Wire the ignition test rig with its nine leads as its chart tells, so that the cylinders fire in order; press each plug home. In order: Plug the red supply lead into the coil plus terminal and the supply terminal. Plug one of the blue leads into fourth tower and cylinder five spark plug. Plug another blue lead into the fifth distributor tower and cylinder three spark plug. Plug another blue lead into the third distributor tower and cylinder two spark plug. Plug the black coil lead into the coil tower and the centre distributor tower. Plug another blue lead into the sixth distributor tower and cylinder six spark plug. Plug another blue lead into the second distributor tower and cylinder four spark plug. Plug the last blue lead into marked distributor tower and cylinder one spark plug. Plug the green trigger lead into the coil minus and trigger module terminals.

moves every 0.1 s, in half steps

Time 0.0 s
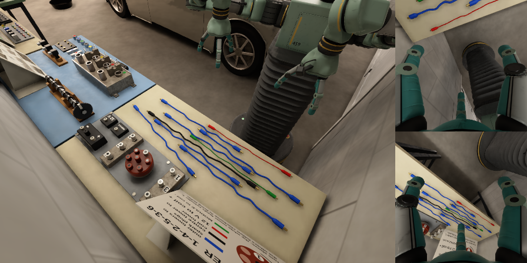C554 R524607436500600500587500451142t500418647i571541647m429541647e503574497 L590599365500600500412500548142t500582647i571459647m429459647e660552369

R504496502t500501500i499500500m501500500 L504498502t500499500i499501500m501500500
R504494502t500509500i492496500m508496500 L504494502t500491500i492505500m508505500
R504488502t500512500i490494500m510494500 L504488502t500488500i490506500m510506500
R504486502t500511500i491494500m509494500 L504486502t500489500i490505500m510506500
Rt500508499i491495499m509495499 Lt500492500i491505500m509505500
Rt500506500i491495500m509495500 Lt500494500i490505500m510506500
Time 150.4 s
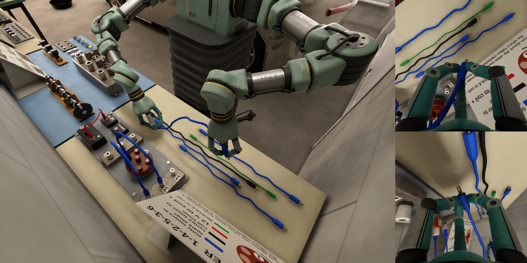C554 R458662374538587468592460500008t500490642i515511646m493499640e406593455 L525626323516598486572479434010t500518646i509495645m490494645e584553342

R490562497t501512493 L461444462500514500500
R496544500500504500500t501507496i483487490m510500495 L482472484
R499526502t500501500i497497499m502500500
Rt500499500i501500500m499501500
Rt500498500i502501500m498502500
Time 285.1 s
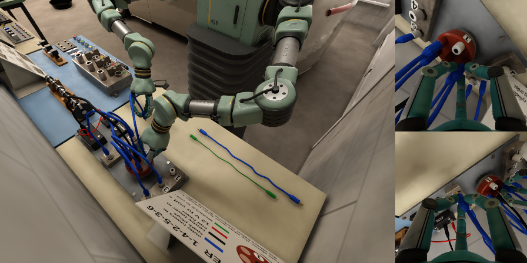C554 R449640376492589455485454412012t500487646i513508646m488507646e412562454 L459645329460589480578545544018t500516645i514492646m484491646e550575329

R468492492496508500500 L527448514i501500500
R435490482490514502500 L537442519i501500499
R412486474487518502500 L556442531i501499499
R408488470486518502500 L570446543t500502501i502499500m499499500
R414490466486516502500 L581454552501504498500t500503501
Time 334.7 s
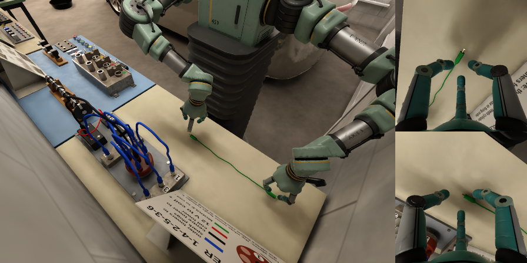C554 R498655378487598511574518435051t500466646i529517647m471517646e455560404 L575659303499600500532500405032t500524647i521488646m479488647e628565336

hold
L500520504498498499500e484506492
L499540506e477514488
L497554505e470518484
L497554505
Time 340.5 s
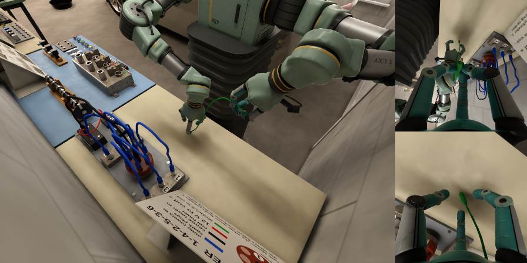C554 R496658378487598511574518435051t500466646i529517647m471517646e455562405 L532593341462587532511539408005t500509644i512490645m493501642e623550333

hold
R487508502495504493500
R477518501491506486500t500504500i497498500m503498500
R477528497490506484500t500504499i494496498m506497499
R488530494492504489500t500502500i497498500m502499500
R502530492495502493500t500505499i493496498m506497498
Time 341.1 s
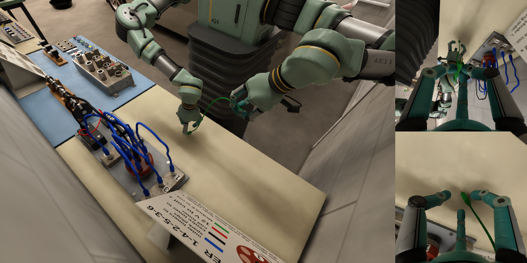C554 R493662377494600507573509432043t500469646i525514646m475515646e449567409 L532593341462587532511539408005t500509644i512490645m493501642e623550333

R507528490497502496500t500511497i487493495m513492495
R515524490t500500501i502501501m499501501
R515520490
R510512494t500494502
hold
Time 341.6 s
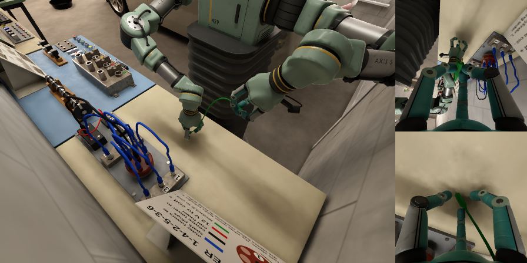C554 R496667374496600507572508431042t500471647i525514647m475514646e451572408 L533593340462587532511539408005t500509644i512490645m493501642e624550333

hold
R501498503m499500500
Rt500505500i495497500m504497500
hold
Rt500505500i495497500m504497500
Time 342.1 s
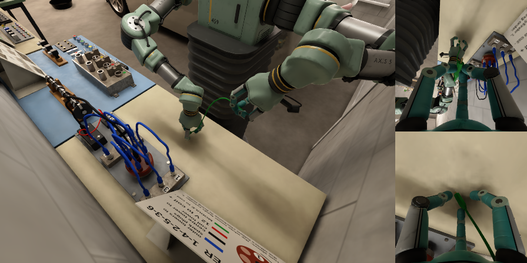C554 R496667374496600507572507431037t500474647i523513647m477513647e451572408 L532593341462587532511539408005t500509644i512490645m493501642e623550333

Rt500505500i495497500m505497500
Rt500505500i495497500m505498500
Rt500505500i495497500m505498500
Rt500505500i495497500m505497500
Rt500505500i495497500m505497500
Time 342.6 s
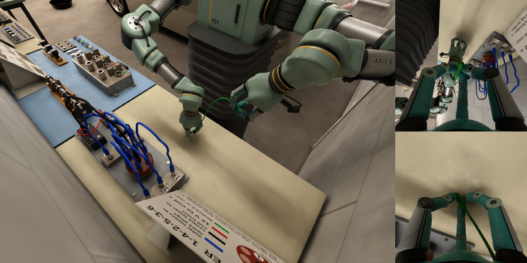C554 R496667374496600507572507431022t500481647i516509647m483510647e451572408 L532593341462587532511539408005t500509644i512490645m493501642e623550333

Rt500505500i495497500m505497500
Rt500505500i495497500m505497500
Rt500505500i495497500m505497500
Rt500501499i498499499m502499499
Rt500507496i489494493m510494493
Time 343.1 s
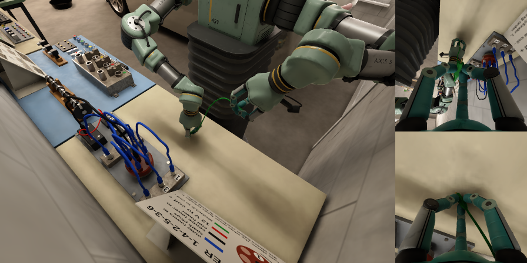C554 R496667374496600507572507431011t500486647i512507648m488507648e451572408 L532593341462587532511539408005t500509644i512490645m493501642e623550333

Rt500514492i481489487m519489487
Rt500519489i476487482m524487483
Ri477488483m523488484
hold
Ri477488484
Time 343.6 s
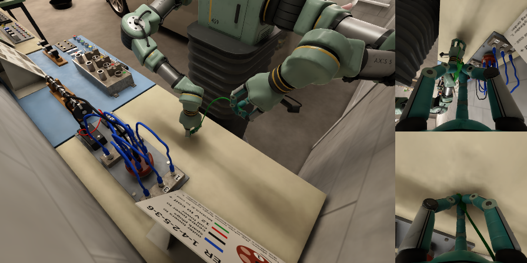C554 R496667374496600507572507431007t500488645i510505646m490506646e451572408 L532593341462587532511539408005t500509644i512490645m493501642e623550333

hold
hold
R494462503 L488540505e489508494
R486428506501500503500 L477584506500502500500e481520488
R477400506 L469620508499504502500e466534482
R474392507503500504500 L466628509e463540481
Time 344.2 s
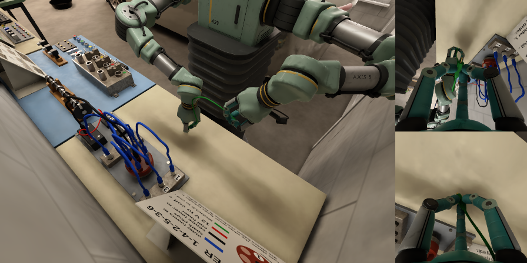C554 R493656374495600507572508432007t500488645i510505646m490506646e449565408 L529607341463587533509539408005t500509644i512490645m493501642e621552332

R471392508504498505500 L466632509498504504500i477519482
R473392508505498507500 L466632509
R471392508505498507500 L468632510498504504500
R471392508505500507500 L468630510
R471392508505500507500 L466630509498504504500
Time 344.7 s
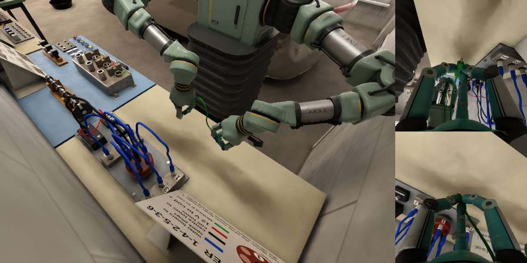C554 R487634375490599510572514432007t500488646i510505646m490506646e446546411 L522635342462586534506539408005t500509644i511490645m493501642e612563328

R471392508505498507500 L466630509
R471394508505498507500 L469626508e441564492
R471394508505498507500 L471618508497502501500
R471394508505498507500 L477602506497502501500
R472398506 L483588507
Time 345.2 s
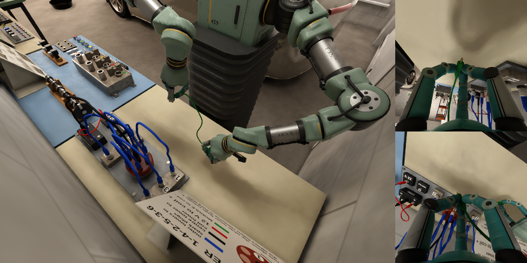C554 R481612376485598513573520434007t500488646i510505646m490506646e446528416 L515661343462586535503539408005t500509644i511490645m493501642e601576327

R481426506503500504500 L490570506499502502500
L494554503t500487492i482514487m516506489
L496532503t500495498i493505497m506502497
R499496502502500501500 Lt500501500i501500500m499500500
Lt500502500i502499500m498499500
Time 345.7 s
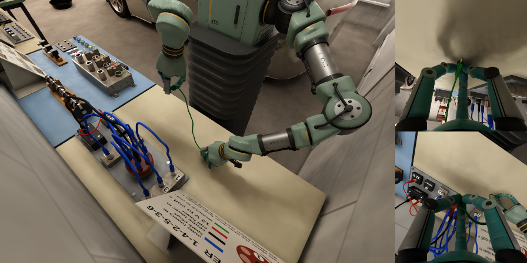C554 R479605376484598514572521434007t500488645i510505646m490506646e446522419 L514670344462586535502539408008t500511645i513489646m492501643e597583328

Lt500503500i503499500m497498500
R500498504 Lt500503500i503499500m497498500
Lt500507500i507498500m492492502
Ri477489484 Lt500508501i506499501m491491503
Li503501501m493492503
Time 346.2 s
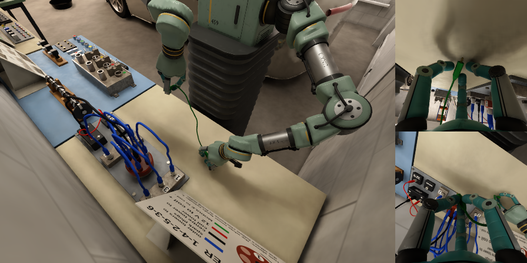C554 R479605376484598514572522434007t500488645i510505646m490506646e446522418 L514670344462586535502538408025t500520646i519487646m484493645e597583328

Lt500504501m496495502
Lm498497501
Lt500503501
L501496503t500507501i504498500m495497500
L505482498498498499500t500510501i506497500m494496500
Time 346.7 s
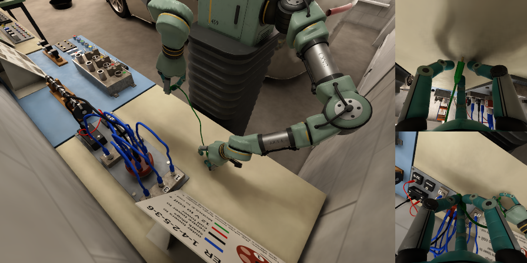C554 R479605376484598514572522434007t500488645i510505646m490506646e446522418 L514670344462586535502538408032t500523646i521488646m479488646e597583328

L510468494497496496500i504498500m496497500
R497494505 L513460493497492494500t500513500i507496500m493495500
R495488509 L513462496494488490500t500506500
R493484510 L511468501492480485500t500502500
R492484511 L507474504490476481500t500498500
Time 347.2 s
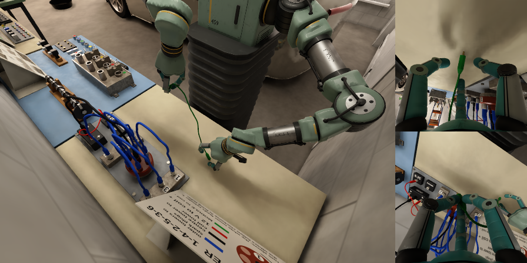C554 R478604377484598514572522434007t500488645i510505646m490506646e446521419 L517663342465589528513535407052t500535647i529483647m472483646e600578327

R493486510 L506480505488472476500
R493486510 L503484508486468475500e466472487
L503486508484466474500
L503488508484466474500
L503488508485466472500
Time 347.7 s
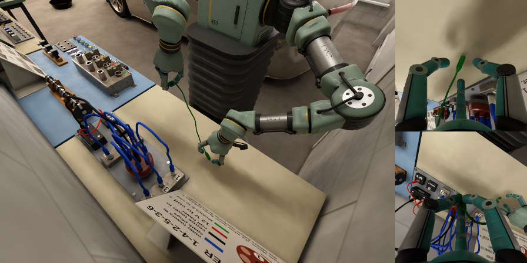C554 R477602378484598514572522434007t500488645i510505646m490506646e445519421 L518661342477597512539520410051t500534647i529483647m471483646e594573325

L503488508485466472500
L503486508485466472500
L503486508485466472500
L502486510484466474500
L503488508484464474500
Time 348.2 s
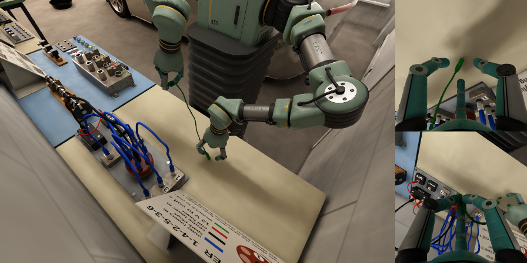C554 R477602378484598514572522434007t500488645i510505646m490506646e445519421 L519659343495600498562502422051t500534647i529483647m471483646e582569323

L501488507484464474500
L502488505486468475500
L502492505490478481500
Ri476490484m523489484
hold
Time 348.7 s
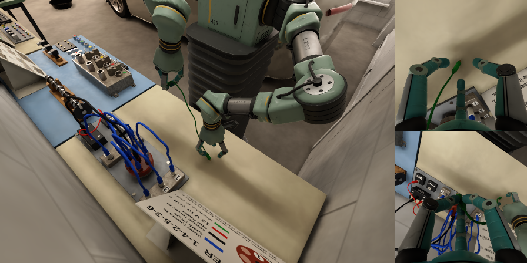C554 R477602378484598514572522434007t500489645i510505646m490506646e445519421 L520658343510599491574487434051t500534647i529483647m471483646e570565323

L501496503
hold
hold
hold
hold
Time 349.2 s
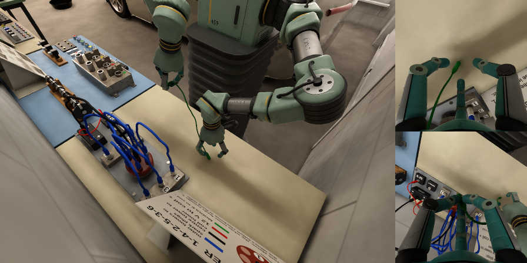C554 R477602378484598514572522434007t500489645i510506646m490506646e445519421 L520657343510599491574486434051t500534647i529483647m471483646e569565323

L490516502501496498500
L484532501t500496500i497502500m503502500
L478542502504494497500t500495499i494504499m505504499
L477538506t500497500i498502500m502502500
L479534509t500495498i493504498m506504498
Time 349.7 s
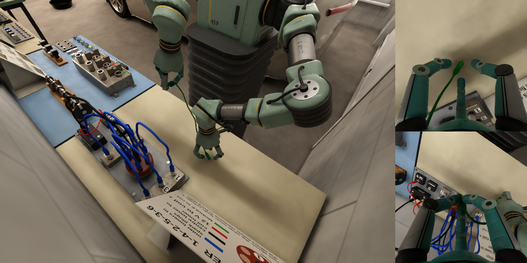C554 R477602378484598514572522434007t500489645i510506646m490506646e445519421 L516664343512599493576487436043t500530646i525486646m474485646e565569324

L482528513t500500501i501499501m499500501
R500496504 L489518512t500501501m499499501
Li503498501
Lt500501500
hold
Lt500495500i496502500m504502500
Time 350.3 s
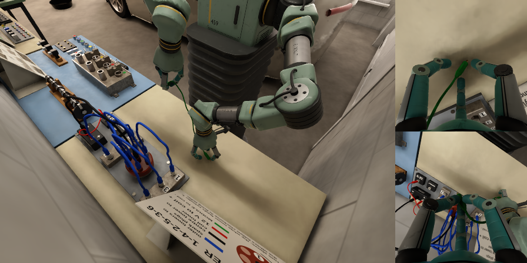C554 R477602378484598514572522434007t500489645i510506646m490506646e445519421 L514668345512599493576487436044t500530647i526485647m474485647e562572325

Li495503500
Lt500495500m504503500
Lt500495500i495503500m504503500
Lt500495500i495503500m504503500
Lt500495500i495503500m504502500
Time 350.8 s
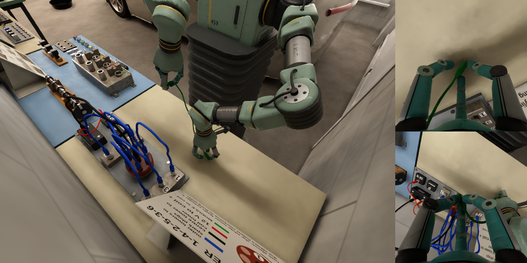C554 R477602378484598514572522434007t500489645i510506646m490506646e445519421 L514668345512599493576487436029t500522647i519489647m480489647e562572325

Lt500495500i495503500m505502500
Lt500495500i495503500m505502500
Lt500495500i495503500m505503500
Lt500495500i495503500m505503500
Lt500495500i495503500m505503500
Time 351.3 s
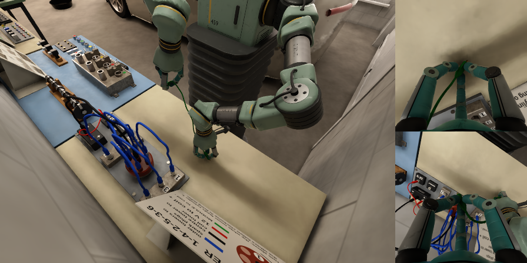C554 R477602378484598514572522434007t500489645i510506646m490506646e445519421 L514668345512599493576487436014t500514647i512493647m486492647e562572325

Li497502500m503502500
Lt500493496i490506494m509506494
Lt500487492i481511487m518511488
Lt500481488i475514481m524514482
Lt500482489i477512483m523512484
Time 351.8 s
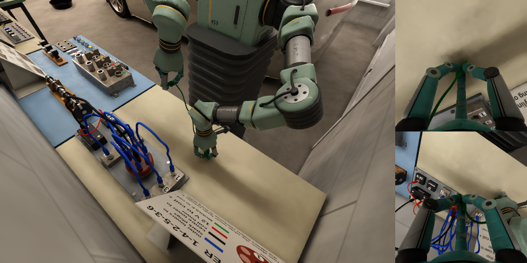C554 R477602378484598514572522434007t500489645i510506646m490506646e445519421 L514668345512599493576487436008t500512646i510495646m488494646e562572325

Lt500483490
Rm524490484
hold
hold
R464512522491510495500 L473474517502490505500
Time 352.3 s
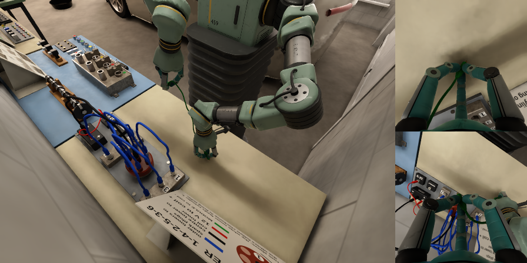C554 R477602378484598514572522434007t500489645i510506646m490506646e445519421 L514668345512599493576487436007t500511645i510495646m489494646e562572325

R429528542484520492500 L446450535501482512500
R397540559477528488500 L419436548502474517500
R389544566475532487500 L409438556501472519500
R389542566474532489500 L406450559503470520500
R392544563474532489500 L406458559503468520500
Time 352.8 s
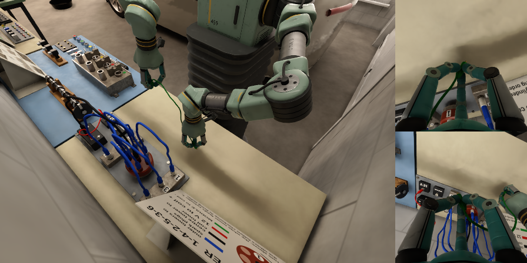C554 R458610388493600502560506420007t500489645i510506646m490506646e425526440 L499658353502600496586496450007t500511645i510495646m489494646e554567326

R395542562474532489500 L404468558504466522500
R395544562475532487500 L401472559504466522500
R393542561477532488500 L399476560504466522500
R392544563476532490500 L400476562504466522500
R392544563476532490500 L398478562504466522500i477510484
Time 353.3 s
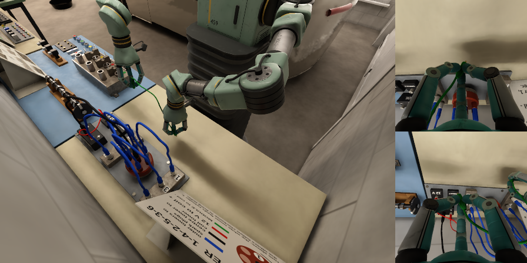C554 R436619400500599485539486409007t500489645i510506646m490506646e410540470 L477652366487599497596511473007t500511645i510495646m489494646e539567332

R393544561476530490500 L400478562504466522500
R394542560474530489500 L400478562503466524500
R395542558474530489500 L400478561503466524500
R397540550476530490500 L402478562503466524500
R399538537480528492500 L400478561504466522500
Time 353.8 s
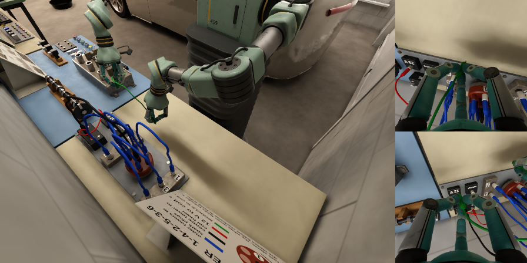C554 R413629412503594467517467407007t500489645i510506646m490507646e408553499 L455648379473596494596527497007t500511645i510495646m489494646e524568342

R403530508483522493500 L400478561504466522500
R406524480488516496500 L400478561503466524500
R410516448492510498500 L400476561503466524500
R414512428 L407478557504466522500
R421508414 L436484541502476517500
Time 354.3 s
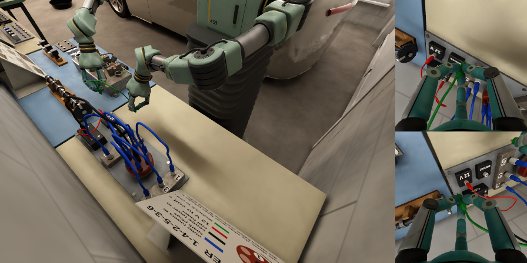C554 R393635407503591459505459409007t500489645i510506646m490507646e407559496 L433644391460591488588542522007t500511645i510495646m489494646e510570356

R427508407 L467490524i477510484m524511484
R439512405e503524378
R451516404
R468522406
R482528414
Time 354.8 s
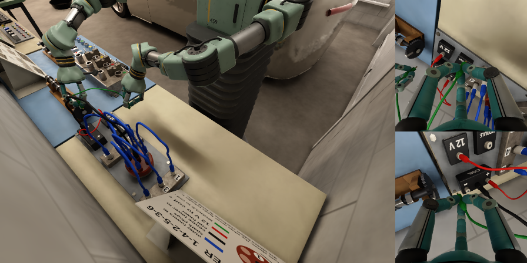C554 R379638387503591459505459409007t500489645i510506646m490507646e408564472 L428643394457589486585545527007t500511645i510495646m489494646e507571360

R495532423
R502530436
R506528449
R508522463
R508514477
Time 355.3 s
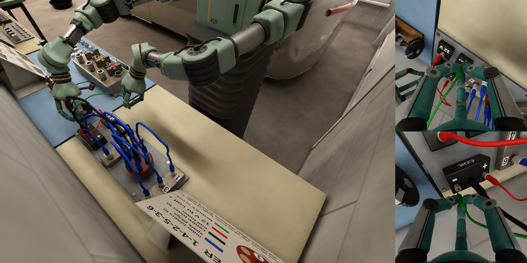C554 R378645374503591459505459409007t500489645i510506646m490507646e413571456 L428643394457589486585545527007t500511645i510495646m489494646e507571360

Rt500516491i476491484m523488484 Lt500484491i476509484
hold
hold
R505496503
hold
hold
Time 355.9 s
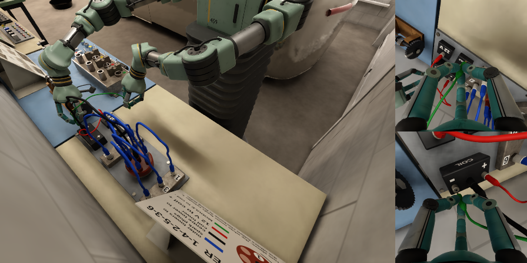C554 R378646372502591459505459409007t500489645i510506646m490506646e414572454 L428643394457589486585545527007t500511645i510495646m489494646e507571360

hold
hold
R508494502 L505496498
R509494500 L506496497
hold
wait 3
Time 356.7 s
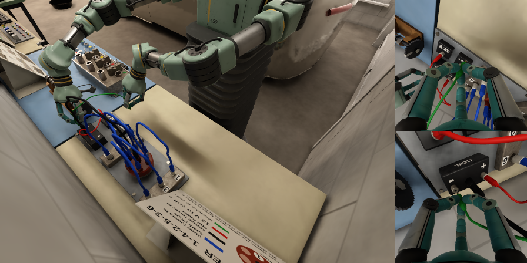C554 R379646372502591459505459409007t500489645i510506646m490506646e414571454 L429643393457589486585545527007t500511645i510495646m489494646e507571359

R505498503502504496500
R505502503505506496500
R505504503
R505506503503504499500
R505508503
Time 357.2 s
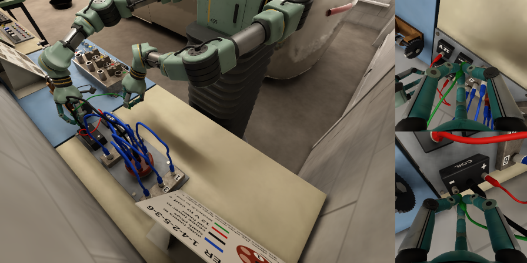C554 R379647372503592460501460408007t500489645i510506646m490506646e414572453 L429643393457589486585545527007t500511645i510495646m489494646e507571359

R505510503
R505508503
R505506503
hold
R506504501
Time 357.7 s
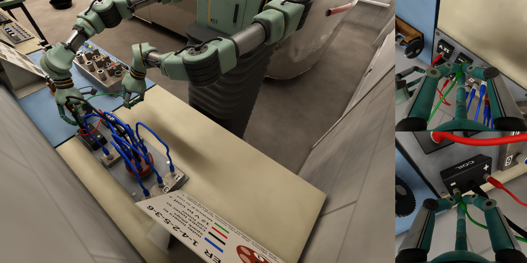C554 R379649372503592460501460408007t500489645i510506646m490507646e415573452 L429643394457589486585545526007t500511645i510495646m489494646e507571359

hold
hold
hold
R505506503
R505512503
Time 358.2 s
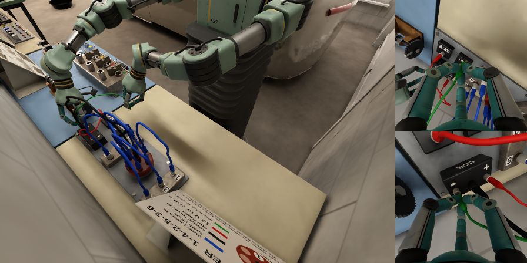C554 R379649372503592460501460408007t500489645i510506646m490507646e415573452 L429643393457589486585545527007t500511645i510495646m489494646e507571359

R505518503 Lt500485491i476508484m525511483
R505520503
R507524504
R507528504
hold
